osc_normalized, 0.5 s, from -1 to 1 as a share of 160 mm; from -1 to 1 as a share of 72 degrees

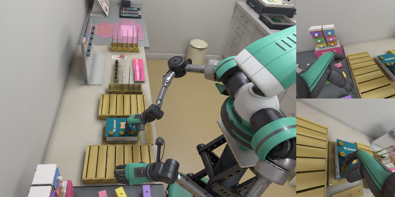R 502 -184 35, 0 1 -100, 80 -59 -1, 15, tips 14 34 123, 24 64 125, 6 65 124, -10 41 58, -22 41 53. L 547 114 171, 1 -56 -83, -100 0 -1, 96, tips 15 12 123, 21 -106 124, 4 -106 125, -13 -107 122, -28 -104 102. Base. Camera 640 631 1001, -18 -73 -65, -98 16 9

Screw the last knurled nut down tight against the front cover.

[0.008, 0.008, 0.003, -0.002, -0.002, -0.449, 0.61, -0.021, -0.136, 0.047, 0.014, 0.080, 0.023, 0.001, 0.054, 0.017, 0.001, 0.001, 0.002, -0.002, -0.007, 0.007, 0.000, 0.000, 0.000, 0.000, 0.000, 0.000, -1.00, 0.000, 0.000, 0.000, 0.000, 0.000, 0.000, 0.000, 0.000, 0.000, 0.000, 0.000, 0.000, 0.000, 0.000, 0.000, 0.000, 0.000, 0.000]
